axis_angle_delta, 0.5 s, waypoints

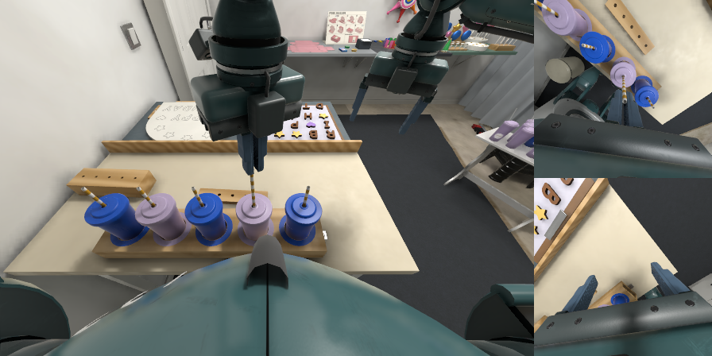R 470 -248 1084, 1 1 -100, -50 -87 -1, 94. L 303 22 1110, -1 3 -100, 50 -86 -3, 6. Base. Head 0 48. Camera 108 0 1295, 67 0 -74, 0 -100 0

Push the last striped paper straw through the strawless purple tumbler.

right position: 0.0 0.0 0.0
left position: -0.3 0.0 -8.3; rotation: -0.98 0.18 -0.12 0.1; gripper: 0.8
base: 0.0 0.0 0.0
head: 0.1 -0.1
